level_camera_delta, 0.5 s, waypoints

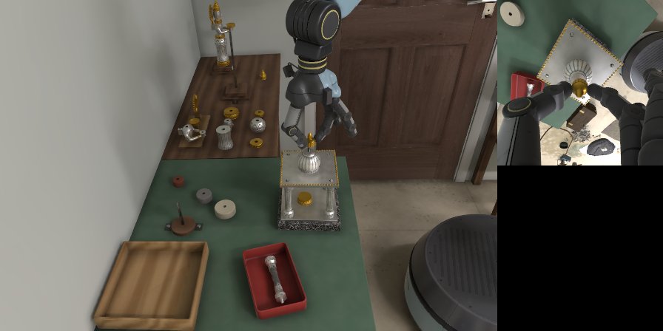R 101 568 805, -1 100 0, 89 1 46, 21, tips 0 -24 176, 30 98 175, 0 20 177, -30 98 175. Camera 808, -5 62 78, 100 8 0

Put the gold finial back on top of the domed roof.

R499505497500500500485t500506498i500500500m500490497r500500500
